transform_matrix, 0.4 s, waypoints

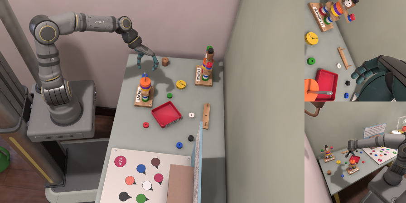R 437 129 995, -8 -38 -92, 98 -20 0, 50, tips 13 6 105, 18 69 106, 4 69 105. Base. Camera 399 -717 1961, 4 56 -83, 100 -8 -1
matrix: 0.189 0.979 -0.077 0.437 0.901 -0.204 -0.383 0.129 -0.391 0.003 -0.920 0.995; gripper: 0.050; thumb: 0.013 0.006 0.105; index: 0.018 0.069 0.106; middle: 0.004 0.069 0.105
base: 0.000 0.000 0.000

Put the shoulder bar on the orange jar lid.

matrix: 0.216 0.975 -0.052 0.532 0.941 -0.222 -0.256 0.081 -0.261 0.006 -0.965 1.013; gripper: 0.046; thumb: 0.013 0.010 0.105
base: 0.000 0.001 0.000
